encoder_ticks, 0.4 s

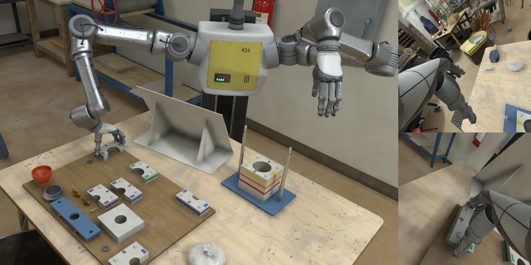R joints 35 102 -74 117 121 -68 -130, 272 -522 33, 0 0 -100, -75 66 0, 103, tips 9 -12 132, 25 109 136, 6 107 135, -12 107 131. L joints 85 64 -47 119 76 -99 70, 621 192 463, 0 0 -100, -100 0 0, 104, tips 9 10 133, 25 -112 135, 6 -113 135, -11 -113 131. Torso joints 673. Base. Camera 1613 -204 953, -85 4 -52, 2 100 6
2442,3205,1208,3383,3419,1274,565,103,9,-12,132,25,109,136,6,107,135,-12,107,131,3015,2774,1514,3404,2908,927,2844,104,9,10,133,25,-112,135,6,-113,135,-11,-113,131,673,0,0,2048

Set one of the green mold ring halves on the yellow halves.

2492,3231,1259,3458,3449,1233,657,88,8,5,136,25,103,137,6,101,136,-12,103,132,3014,2774,1514,3403,2908,927,2843,104,9,10,133,25,-112,135,6,-113,135,-11,-113,131,673,0,0,2048
